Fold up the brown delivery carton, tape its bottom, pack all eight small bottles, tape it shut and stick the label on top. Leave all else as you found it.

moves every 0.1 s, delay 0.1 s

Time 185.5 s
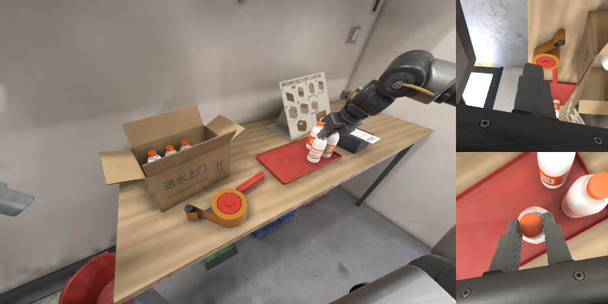C537 R594581381493586550599500514025e634526298 L434542276548587513472500596000e352511233 E483538

R473461504500495500500
R453460506500491500500
R441462508500490500500
R437462509500489500500
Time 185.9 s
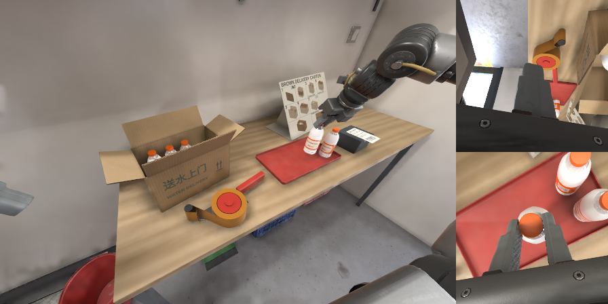C537 R582567383489587549597500522025e625514303 L434542276548587513472500596000e352511233 E483538

R436462509500489500500e458465518
R438463509501489500500e457467515
R437462509501489500500e454470514
R437463508501489500500e451473513
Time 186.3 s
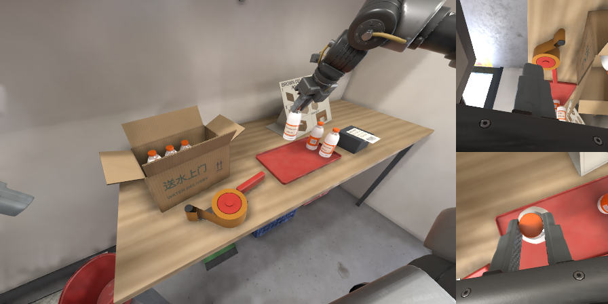C537 R556552387482587546593500537025e607501310 L434542276548587513472500596000e352511233 E483538

R436463509500488500500e447475511
R435462508501488500500e443476509
R435464505501489500500e442478506
R434467499501491501500
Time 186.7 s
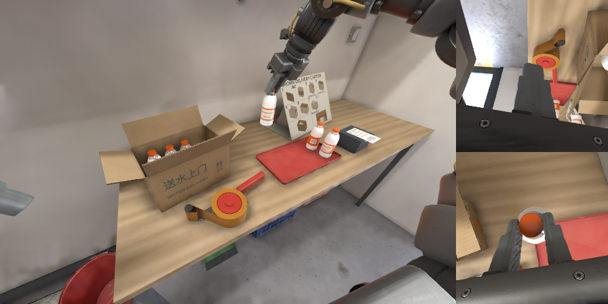C537 R527536390474587542585500553025e584491314 L434542276548587513472500596000e352511233 E483538

R435476486500493501500
R436485473500496500500
R438493462
R441497457501499500500
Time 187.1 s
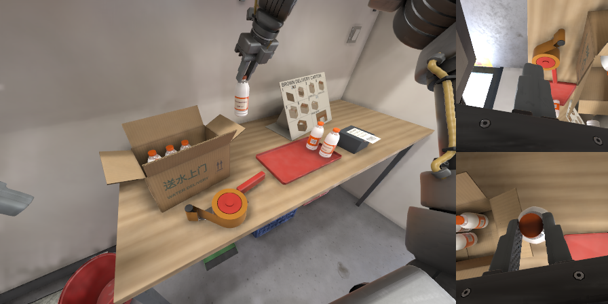C537 R504529384471587540581500558025e567486314 L434542276548587513472500596000e352511233 E483538

R443500455
R445501456e468489489
R447503459e466486483
R451506461e466489485
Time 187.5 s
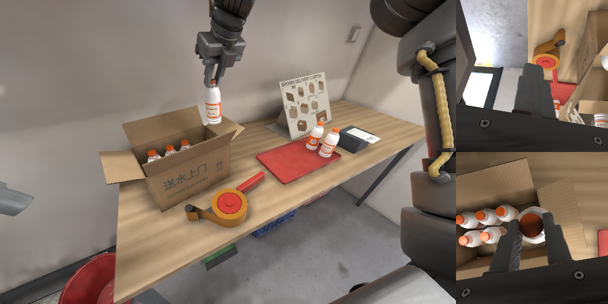C537 R481529366470586541581500559025e554481309 L434542276548587513472500596000e352511233 E483538

R463517470e476499496
R476527480e486507506
R490523492e495507507
hold
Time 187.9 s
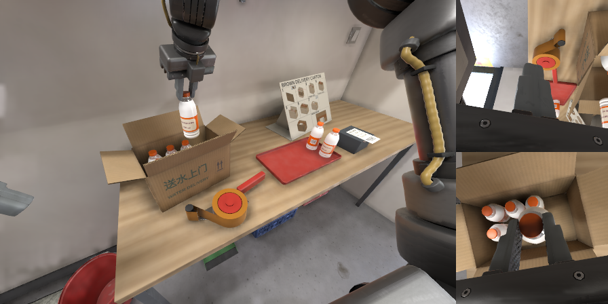C537 R468537356471586541581500559025e548482310 L434542276548587514472500596000e352511233 E483538

R500500499
hold
hold
hold
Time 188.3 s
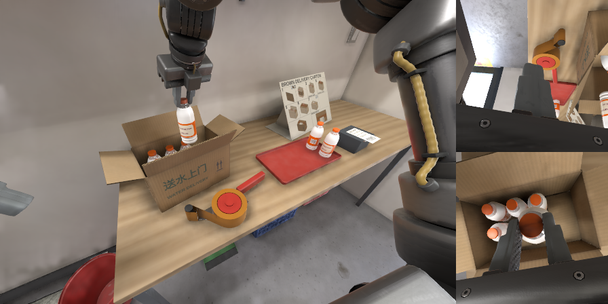C537 R467538355470586541581500559025e547482310 L434542276548587514472500596000e352511233 E483538

hold
R501500501
hold
hold
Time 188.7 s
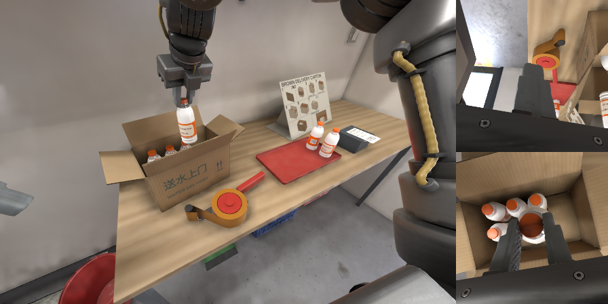C537 R467538356470586541581500559025e547482310 L434542276548587513472500596000e352511233 E483538

hold
R501516499
R500533499
R500544500
R500545501
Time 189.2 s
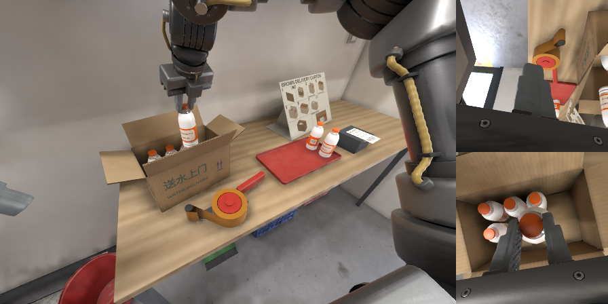C537 R467549356470586541581500559025e548487315 L434542276548587514472500596000e352511233 E483538

R501547500
R501550499e497521518
R501550499e495522517
R500548499e493523517
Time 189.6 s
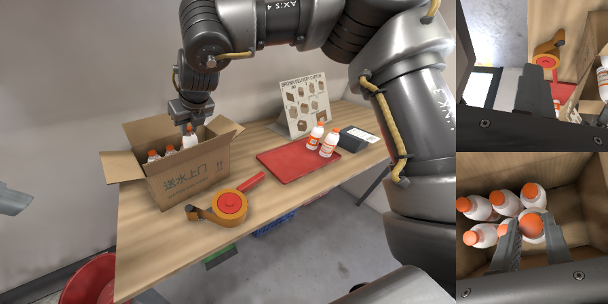C537 R467567356470586541581500559025e547496322 L434542276548587514472500596000e352511233 E483538

R500538500e494519513
R500527500500501500522
R500513499
hold
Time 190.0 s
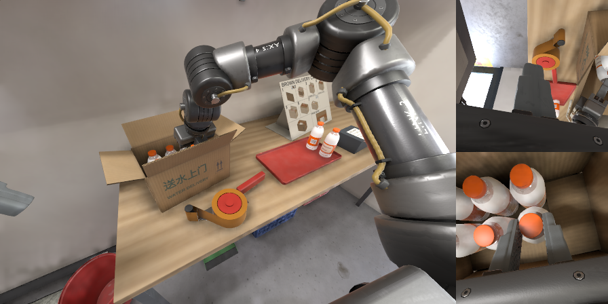C537 R467581356471586541581500558025e545502326 L434542276548587513472500596000e352511233 E483538

hold
hold
hold
hold
hold
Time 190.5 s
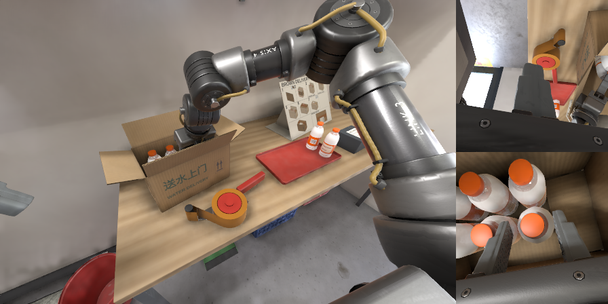C537 R467581356471586541581500558047e545502326 L434542276548587513472500596000e352511233 E483538

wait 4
R501480500500500500509
R502458500
R504439502
R509436505
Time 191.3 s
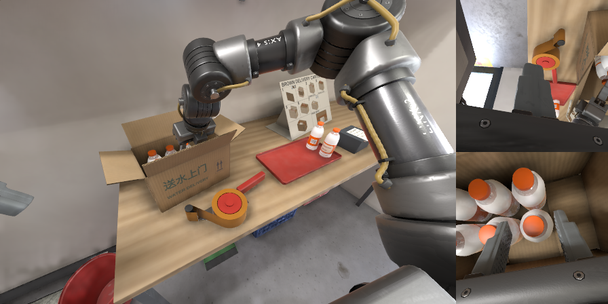C537 R467571356471586541581500558056e548495322 L434542276548587513472500596000e352511233 E483538

R522442516
R537456527e533484489
R552475538e543495497
R561490544e547505503
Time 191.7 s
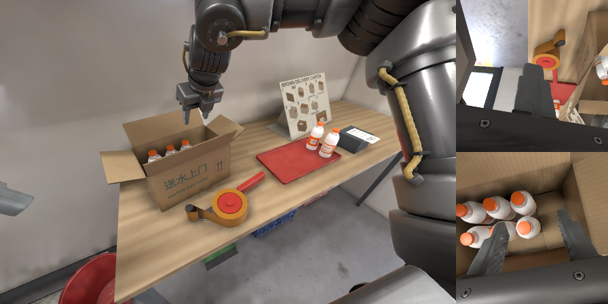C537 R481549365471586541581500558056e560489317 L434542276548587514472500596000e352511233 E483538

R565500546e548512506
R566501545500501500500e545513504
R568502540501503500500e544513501
R570503533501505500500e545512497
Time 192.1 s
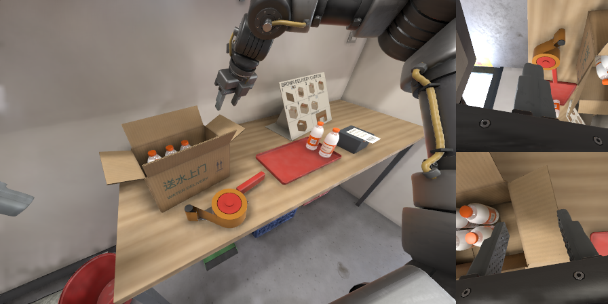C537 R507549383471586541582500557056e579493319 L434542276548587513472500596000e352511233 E483538

R574504526502508501500e547512493
R576506521503510501500
R577508518503512501500
R576508517503512501500
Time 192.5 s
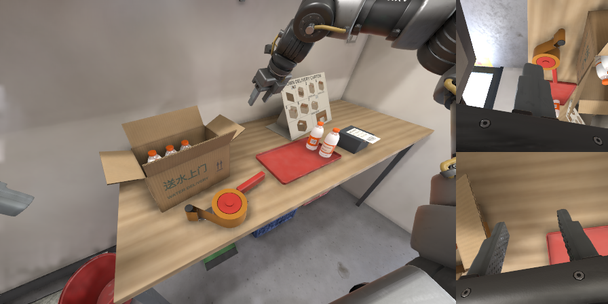C537 R537551392475584548589500546056e598499315 L434542276548587513472500596000e352511233 E483538

R576512516502511501500
R572516515502511500500
R569519515502511500500
R566521515503510500500
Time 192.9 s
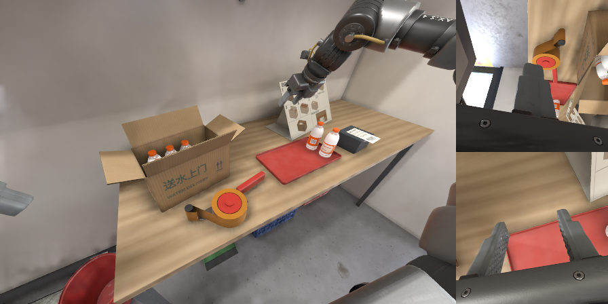C537 R563556397481583553594500534056e613508311 L434542276548587514472500596000e352511233 E483538

R565523514503510501500
R565524514503510501500e527531493
R564524514502509501500e523531494
R561523513502509500500
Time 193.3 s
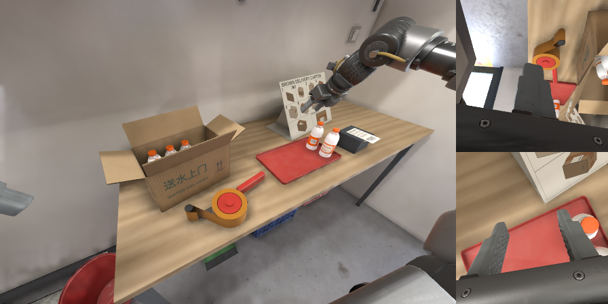C537 R593567404488581558598501520056e624520308 L434542276548587514472500596000e352511233 E483538

R539514508502506500500
R515505503
hold
hold
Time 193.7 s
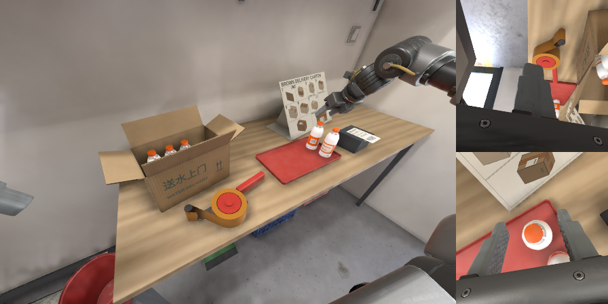C537 R603570406491580560599501515056e627524307 L434542276548587513472500596000e352511233 E483538

hold
hold
R499512496
R497524494
